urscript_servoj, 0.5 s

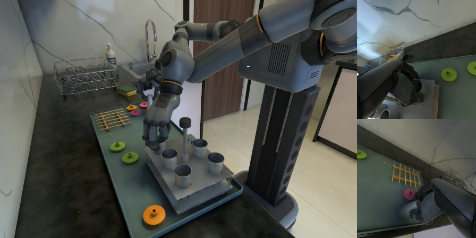R joints 31 90 -46 139 41 -84 101, 490 -300 83, 0 -1 -100, 81 -59 1, 20, tips 17 27 123, 25 63 125, 6 63 125, -13 40 64. L joints 110 36 -113 98 75 -69 121, 632 28 97, -1 -2 -100, -84 -54 2, 33, tips 16 -20 124, 26 -70 125, 6 -71 125, -14 -43 56. Torso joints 629. Base. Camera 851 462 428, -49 -73 -48, -82 57 -2
servoj([0.5415, 1.5637, -0.8061, 2.4321, 0.7165, -1.4579, 1.7701]) # right
rq_move(201) # right
set_thumb([0.017, 0.027, 0.123]) # right
set_index([0.025, 0.063, 0.125]) # right
set_middle([0.006, 0.063, 0.125]) # right
set_ring([-0.013, 0.040, 0.064]) # right
servoj([1.9152, 0.6343, -1.9660, 1.7142, 1.3091, -1.2100, 2.1156]) # left
rq_move(167) # left
set_thumb([0.016, -0.020, 0.124]) # left
set_index([0.026, -0.070, 0.125]) # left
set_middle([0.006, -0.071, 0.125]) # left
set_ring([-0.014, -0.043, 0.056]) # left
set_torso([0.629])
set_base([0.000, 0.000, 0.0000])

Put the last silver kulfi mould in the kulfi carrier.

servoj([0.5446, 1.5612, -0.8047, 2.4276, 0.7192, -1.4586, 1.7662]) # right
rq_move(241) # right
set_thumb([0.018, 0.039, 0.120]) # right
set_index([0.024, 0.056, 0.123]) # right
set_middle([0.006, 0.058, 0.123]) # right
set_ring([-0.013, 0.040, 0.060]) # right
rq_move(206) # left
set_thumb([0.019, -0.036, 0.120]) # left
set_index([0.025, -0.063, 0.123]) # left
set_middle([0.006, -0.062, 0.122]) # left
set_ring([-0.013, -0.042, 0.057]) # left
set_base([0.000, 0.000, 0.0002])
